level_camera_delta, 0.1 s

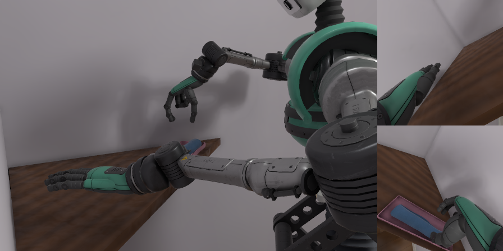R -25 221 1157, 0 100 1, -92 0 38, 52, tips 15 13 124, 24 80 125, 7 81 125, -10 40 66, -21 39 60. L -191 317 692, -44 88 19, 83 48 -29, 30, tips 55 -104 75, 27 -143 97, 5 -153 102, -18 -145 97, -40 -123 85. Base. Camera 1234, 0 21 98, 100 2 0

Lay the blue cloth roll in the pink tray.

done
